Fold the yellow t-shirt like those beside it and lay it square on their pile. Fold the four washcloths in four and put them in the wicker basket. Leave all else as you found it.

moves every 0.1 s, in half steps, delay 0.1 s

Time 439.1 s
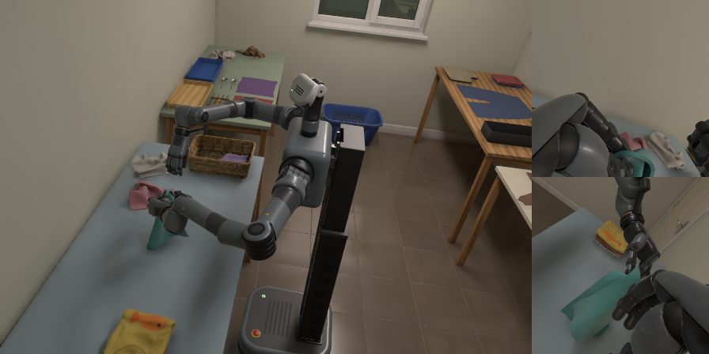C534 R434749616500600500476500403039t516519624i526575625m506575625r485575621e499718705 L424757577516534593599489487000t516462624i524450625m506450625r487452621e513715482

R502488513500516497500 L492484500494514492500
R500486514500518497500 L492482500494516492500
R503488517499520499500 L492482500493518490500
R503490520499522499500 L490480502490518488500
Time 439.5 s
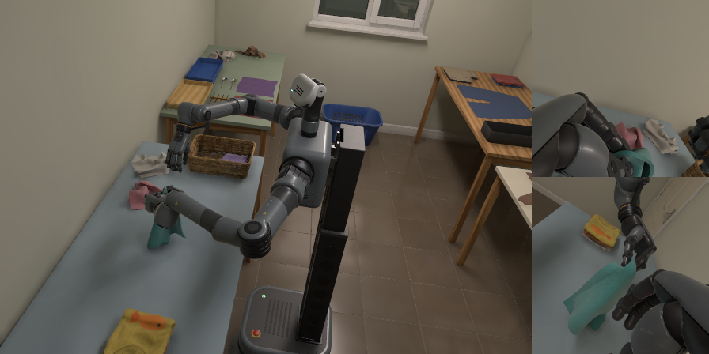C534 R434747619502600499464500407039t516519624i526575625m506575625r485575621e501715708 L423754577528537589596483477000t516462624i524450625m506450625r487452621e508715484

R504492525498524496500 L489478503487518488500
R505494530497524494500 L489476503484516491500
R504496531497526494500 L492476503483516489500
R502498532497528494500 L490472502478516488500
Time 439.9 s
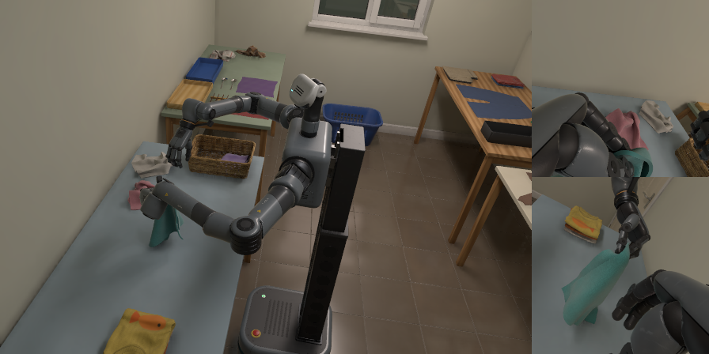C534 R435745625505600497448500415039t516519624i526575625m506575625r485575621e506714713 L421750577542542580590471468000t516462624i524450625m506450625r487452621e501714488

R501500534497528494500 L489472503474514489500
R500500535494528495500 L489472503473512491500
R498500534494530495500 L490472505473512491500
R499506533494530495500 L490472505470510494500
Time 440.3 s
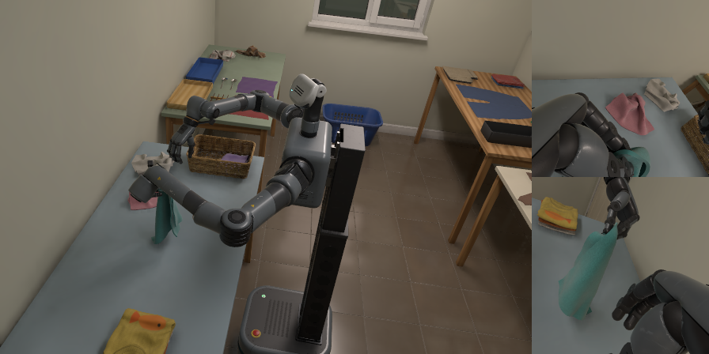C534 R435745632508599492431500428039t516519624i526575625m506575625r485575621e511714717 L419744577553552567584458466000t516462624i524449625m506450625r487452621e493711493

R502512530494530495500 L490470505467506494500
R502516527493530493500 L492470503466504495500
R501514525491530495500 L490472505466502498500
R501514525491530495500 L490472505463498501500
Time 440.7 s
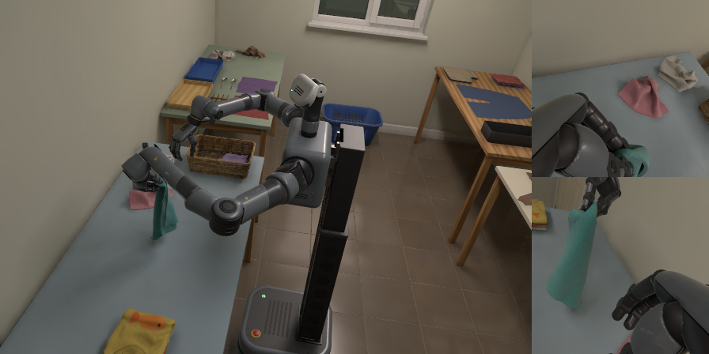C534 R435747638510598485416500445039t516519624i526575625m506575625r485575621e517714721 L417738577558563551581447474000t516462624i524449625m506450625r487452621e486706500

R501514523491528495500 L492472503463496501500
R499512518490528496500 L494472503465494505500
R498514514490528496500 L493474504465492508500e481468526
R496512510491526497500 L495474506465492508500e482466527
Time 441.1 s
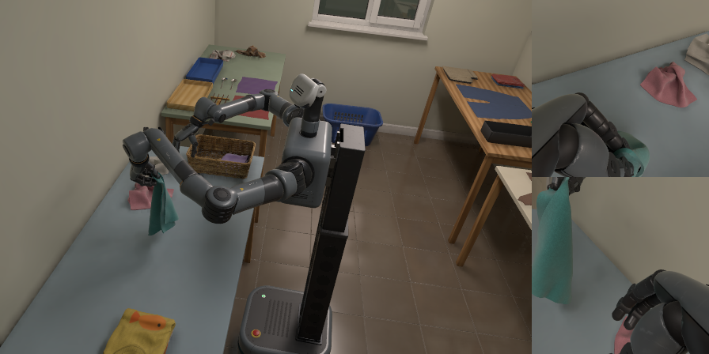C534 R435750642509596475406500465039t516519624i526575625m506575625r485575621e522715723 L415733577555576535582444492000t516462624i524449625m506450625r487452621e481699505

R495512509490526499500 L494474503466490509500
R497514506490526499500 L494476503468488511500
R500512503490524499500 L494476503469486512500
R501512501490524499500 L496478502472484515500
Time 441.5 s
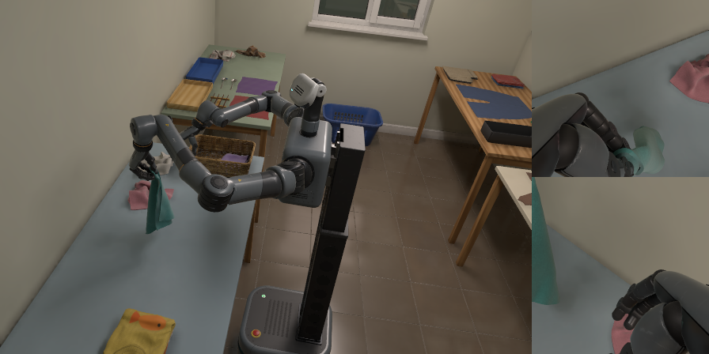C534 R434753643505594467401500483039t516519624i526575625m506575625r485575621e524718724 L414728577547586519586450512000t516462624i524449625m506450625r487452621e478694511

R501510501490524499500 L497478503474484516500
R503510500490522499500 L497480503474486516500
R503508500492520500500e510506504 L497480503474486516500
R501506499492520500500 L497482503475484518500
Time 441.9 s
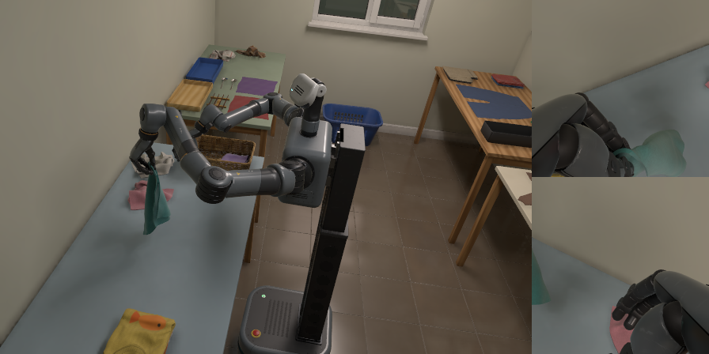C534 R434755643500591459400500501039t516519624i526575625m506575625r485575621e527720725 L412723577535594506588465531000t516462624i524449625m506450625r487452621e476690515

R501506499490520502500 L497482503478484518500
R500506497490518502500 L497482503481484518500e498472517
R501504496493518502500 L499484504482484519500e501460520
R503504494493516502500 L499486501482484519500e503462517
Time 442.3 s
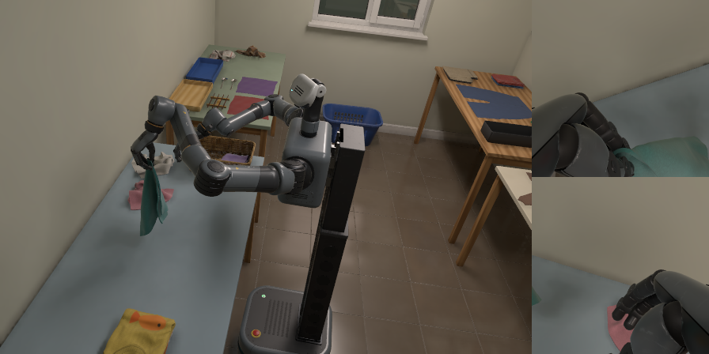C534 R434756643493588453401500515039t516519624i526575625m506575625r485575621e528723725 L411719577522597494587483546000t517462624i524449625m506450625r487452621e475684519

R503504494493516502500 L499488501484486517500e503466517
R501504496493514502500 L499488501486488517500e503466517
R500504497494514503500 L499488501486488517500e506468517
R500504494494512503500 L499488501488488516500e506468520
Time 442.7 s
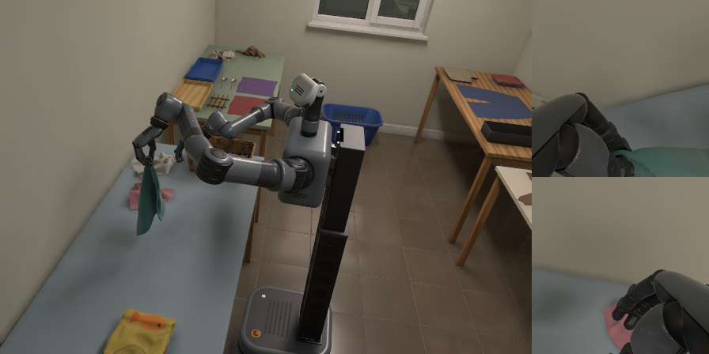C534 R434757641487586450403500526039t516519624i526575625m506575625r485575621e529727724 L410717577510598485583500556000t517462624i524449625m506450625r487452621e476677523

R501502493493512502500 L499488501491488516500e505470518
R501502496494510503500 L499490501491490516500e503474517
R501502496496510502500 L499492501490490513500e503480517
R500504494497508500500 L499494501492492512500e503484517
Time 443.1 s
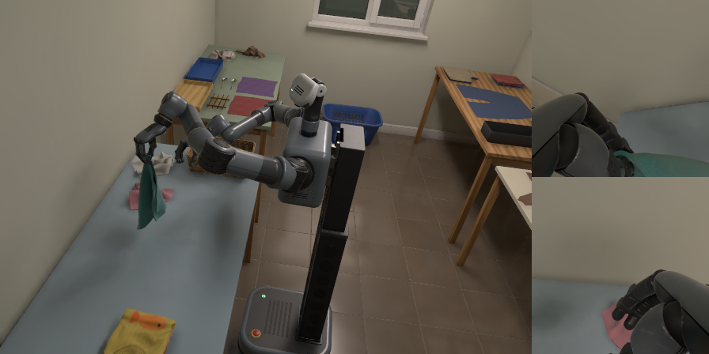C534 R434757640481583448406500534039t516519624i526575625m506575625r485575621e529730723 L410715577501597477577514562000t517462624i524449625m506450625r487452621e477672527

R498502496497506500500 L499494501493494510500
R500500497499504501500 L500496500496496504500
R501500499 L501498499499498501500
hold
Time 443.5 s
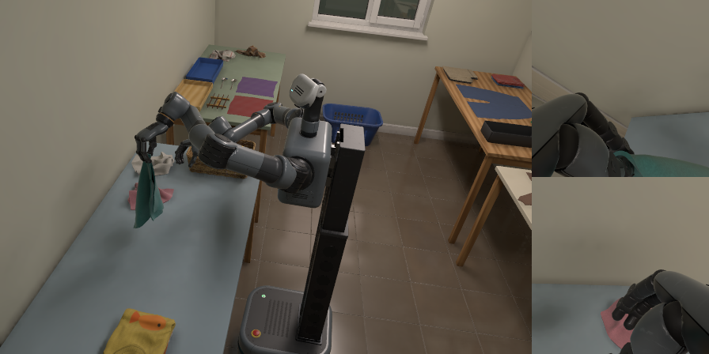C534 R434757640478582447407500538039t516519624i526575625m506575625r485575621e529731723 L409714578497596474573520565000t517462624i524449625m506450625r487452621e477671528

hold
hold
hold
hold
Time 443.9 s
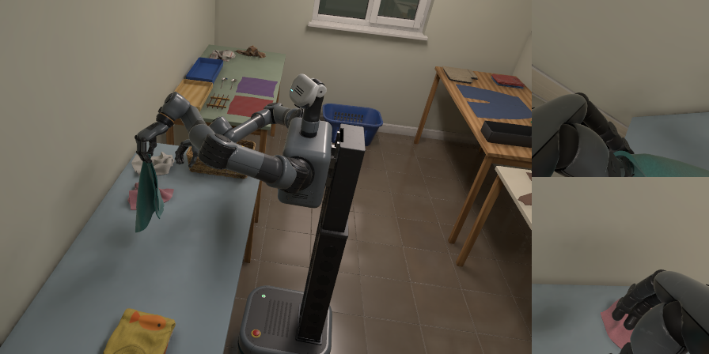C534 R434758640478582447407500538039t516519624i526575625m506575625r485575621e529732723 L409714577496596474573521565000t517462624i524449625m506450625r487452621e477671528

hold
hold
hold
hold
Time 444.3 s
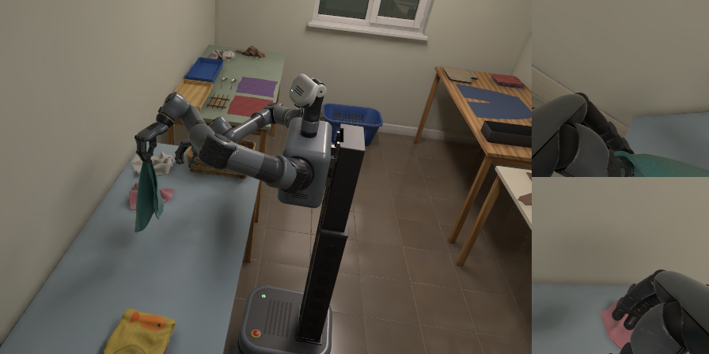C534 R434758640478582447407500538039t516519624i526575625m506575625r485575621e529731723 L409714577496596474573520565000t517462624i524449625m506450625r487452621e477671528

hold
hold
hold
hold
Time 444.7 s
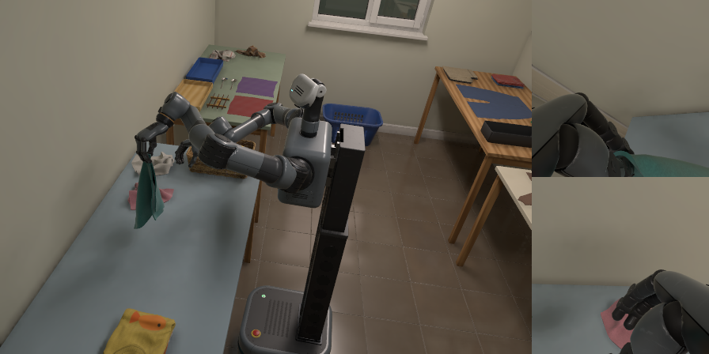C534 R434758640478582447407500538039t516519624i526575625m506575625r485575621e529731723 L409714577496596474573520565000t517462624i524449625m506450625r487452621e477671528

hold
hold
hold
hold
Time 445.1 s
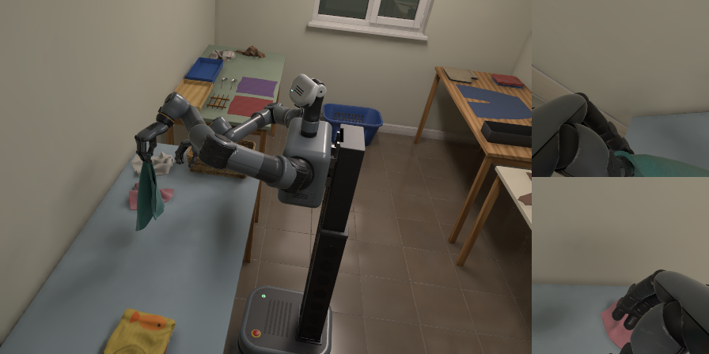C534 R434758640478582447407500538039t516519624i526575625m506575625r485575621e529731723 L409714577496596474573520565000t517462624i524449625m506450625r487452621e477671528

hold
hold
hold
hold
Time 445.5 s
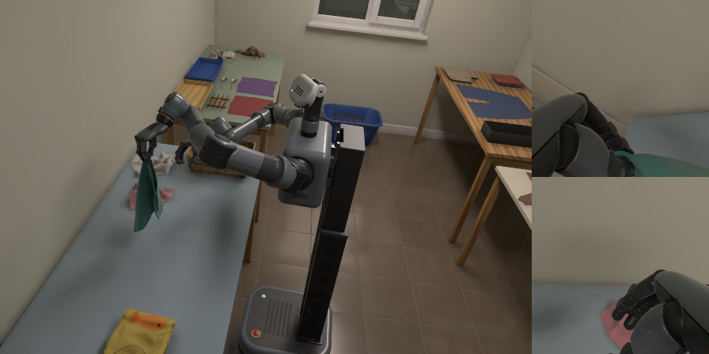C534 R434758640478582447407500538039t516519624i526575625m506575625r485575621e529731723 L409714577496596474573520565000t517462624i524449625m506450625r487452621e477671528

hold
hold
hold
hold
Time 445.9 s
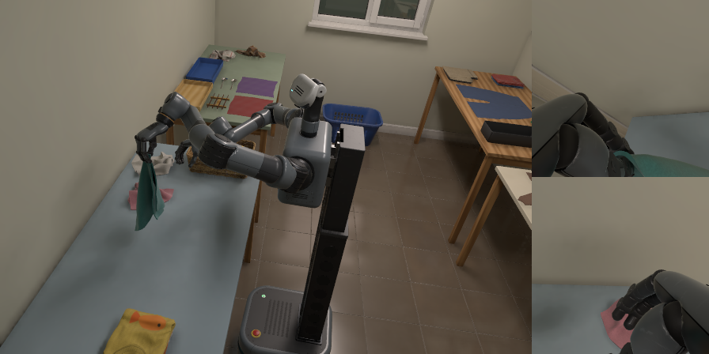C534 R434758640478582447407500538039t516519624i526575625m506575625r485575621e529731723 L409714577496596474573520565000t517462624i524449625m506450625r487452621e477671528

hold
hold
hold
hold
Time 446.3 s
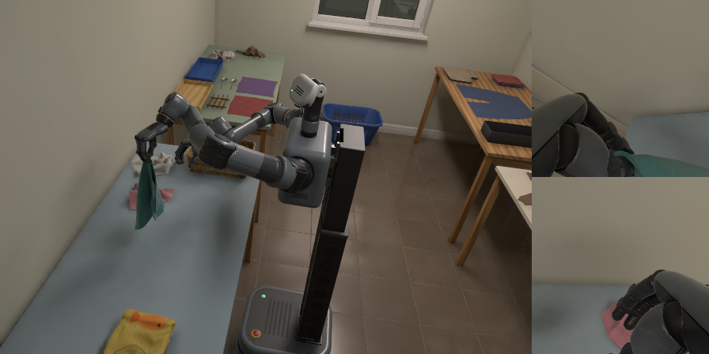C534 R434758640478582447407500538039t516519624i526575625m506575625r485575621e529731723 L409714577496596474573520565000t517462624i524449625m506450625r487452621e477671528

hold
hold
hold
hold
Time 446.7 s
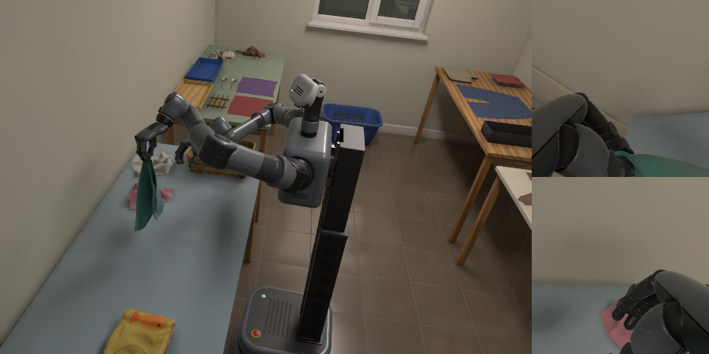C534 R434758640478582447407500538039t516519624i526575625m506575625r485575621e529731723 L409714577496596474573520565000t517462624i524449625m506450625r487452621e477671528

hold
hold
hold
R501498493496504502500 L499500501503496497500e500490508
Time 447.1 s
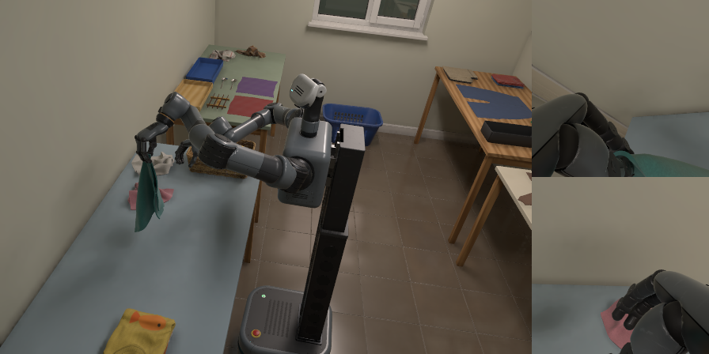C534 R434758640478582447407500538039t516519624i526575625m506575625r485575621e529731723 L409714577496596474573520565000t517462624i524449625m506450625r487452621e477671528

R504498487493508504500 L499500501504490493500e502484516
R504500482492512506500 L497500500505486491500e502482521
R505500477489514506500 L497500500508484491500e503482523
R505496472487514507500 L496498502511482488500e504482525
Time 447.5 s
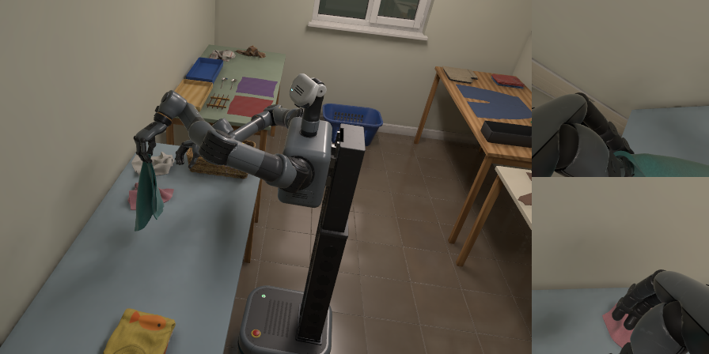C534 R434757637472578444410499544039t516519624i526575625m506575625r485575621e529736721 L409714578503597477569514571000t517462624i524449625m506450625r487452621e478667532

R508496469486516509500 L494498500511482486500e502484530
R509498464486518509500 L494500500511480486500e501484531
R510498463485520510500 L496500502512478487500e501486531
R510496460485520510500 L497498503512478487500e501490531
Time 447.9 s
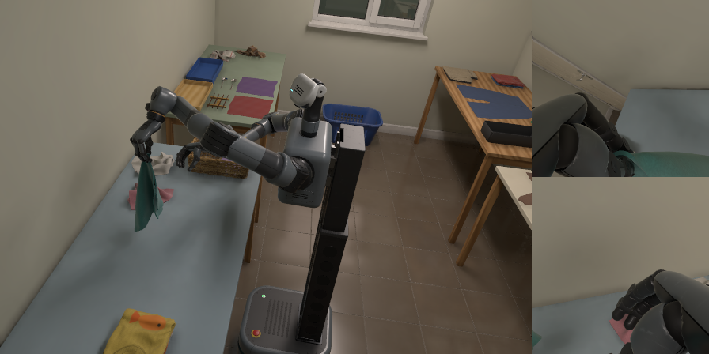C534 R436756629461570441416499555039t516519624i526575625m506575625r485575621e527745715 L408714578516598487559501581000t517462624i524449625m506450625r487452621e478664539

R513494457485520510500 L497498500514478485500e501492528
R514494456485520513500 L499498499515478487500e501492523
R514496456485520516500 L499500499517478491500
R516494457486520515500 L500500500515478493500
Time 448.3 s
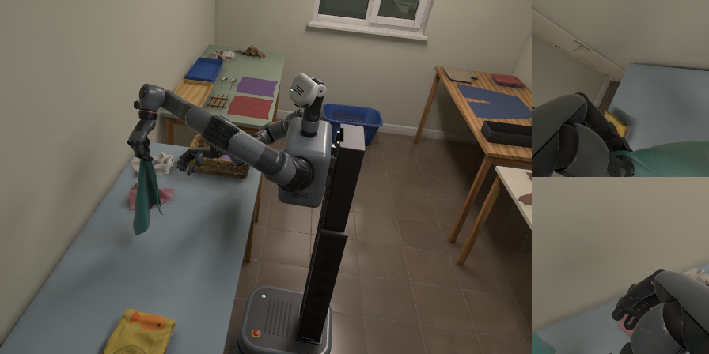C534 R438754621446559440426500567039t516519624i526575625m506575625r485575621e525756705 L408714579526597501544487589000t517462624i524449625m506451625r487452621e478663543

R516492457488518513500 L500500500515480493500
R515494461488516513500 L500500500515482493500
R513496466489516512500 L500500500514484494500
R513496471492514509500 L500500500511486494500
